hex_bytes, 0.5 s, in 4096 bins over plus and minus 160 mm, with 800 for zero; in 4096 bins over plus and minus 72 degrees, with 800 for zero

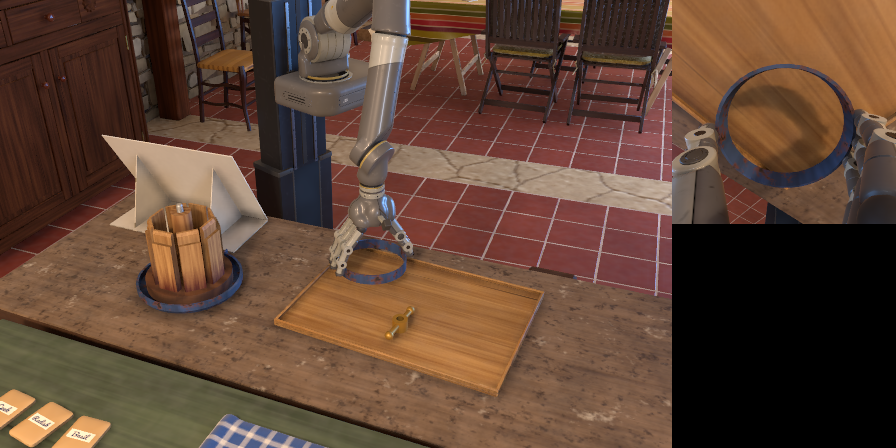R 70 900 1449, 1 100 0, -96 1 -28, 152, tips 0 -96 174, 30 93 176, 0 98 174, -30 93 176. Base. Camera 957, -1 49 87, 100 2 0

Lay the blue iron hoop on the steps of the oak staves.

740B49401800800800000800800800800800800800800800800800800800800800
